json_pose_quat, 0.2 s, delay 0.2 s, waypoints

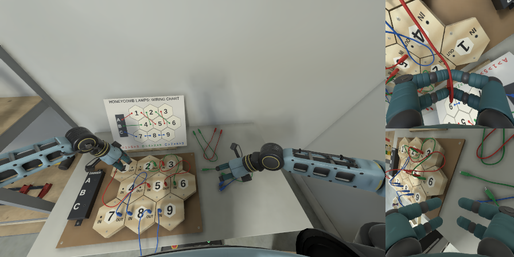R 344 -144 132, 13 58 -80, 35 -79 -51, 24, tips 19 -20 109, 19 20 109, -19 20 109, -19 -20 109. L 441 277 131, 16 -19 -97, 73 69 -2, 0, tips 19 5 108, 19 -6 108, -19 -8 109, -19 9 109. Base. Head -5 48. Camera 131 -6 670, 67 -6 -74, -9 -100 0
{"right": {"position": [0.344, -0.144, 0.132], "rotation": [0.290, -0.938, -0.148, -0.117], "gripper": 0.024, "thumb": [0.019, -0.020, 0.109], "index": [0.019, 0.020, 0.109], "middle": [-0.019, 0.020, 0.109], "ring": [-0.019, -0.020, 0.109]}, "left": {"position": [0.441, 0.277, 0.131], "rotation": [0.114, 0.391, 0.911, -0.058], "gripper": 0.000, "thumb": [0.019, 0.005, 0.108], "index": [0.019, -0.006, 0.108], "middle": [-0.019, -0.008, 0.109], "ring": [-0.019, 0.009, 0.109]}, "base": [0.000, 0.000, 0.000], "head": [-0.087, 0.837]}

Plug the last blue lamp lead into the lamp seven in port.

{"right": {"position": [0.328, -0.146, 0.113], "rotation": [0.228, -0.972, 0.030, -0.045], "gripper": 0.025, "thumb": [0.019, -0.020, 0.110], "index": [0.019, 0.021, 0.109], "middle": [-0.019, 0.019, 0.108]}, "left": {"position": [0.441, 0.291, 0.099], "rotation": [0.096, 0.380, 0.919, -0.040], "thumb": [0.019, 0.001, 0.105], "index": [0.019, 0.000, 0.103], "middle": [-0.019, 0.000, 0.103], "ring": [-0.019, 0.000, 0.103]}}
